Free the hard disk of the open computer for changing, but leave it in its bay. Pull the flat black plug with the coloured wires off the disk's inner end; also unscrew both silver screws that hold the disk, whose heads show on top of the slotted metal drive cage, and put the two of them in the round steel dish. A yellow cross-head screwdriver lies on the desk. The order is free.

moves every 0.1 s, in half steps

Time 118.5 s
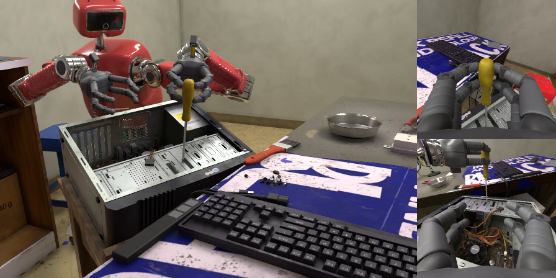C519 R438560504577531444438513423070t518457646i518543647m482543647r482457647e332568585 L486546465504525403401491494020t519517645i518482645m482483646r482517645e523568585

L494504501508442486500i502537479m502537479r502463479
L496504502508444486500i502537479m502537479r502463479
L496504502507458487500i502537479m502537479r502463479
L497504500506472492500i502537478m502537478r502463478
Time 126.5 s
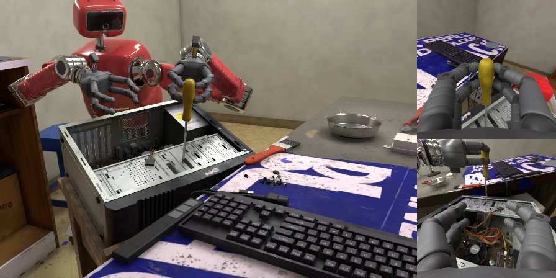C519 R438560504577531444438513423070t518457646i518543647m482543647r482457647e332568585 L487546465498524403401489499020t519517645i518482645m482483646r482517645e521576583

L496504502505474493500i502537478m502537478r502463478
L497504500505472493500i502537479m502537479r502463479
L499504502505472493500i502537479m502537479r502463479e506336519
L500504503506472492500i502537479m502537479r502463479
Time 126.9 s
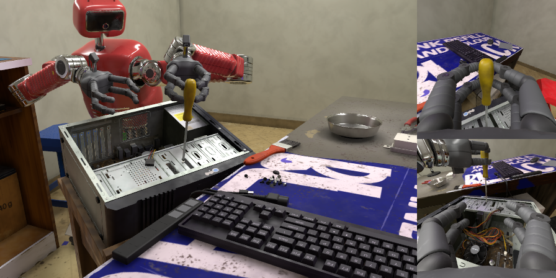C519 R438559504577531444438513423070t518457646i518543647m482543647r482457647e332568585 L487546465519526405402495479020t519517645i518482645m482484646r482517646e523553585

L494504501505474493500i502537478m502537478r502463478e469368495
L496504499505474493500i502537478m502537478r502463478
L497504500505476493500i502537478m502537478r502463478
L497504500505478493500i502537479m502537479r502463479
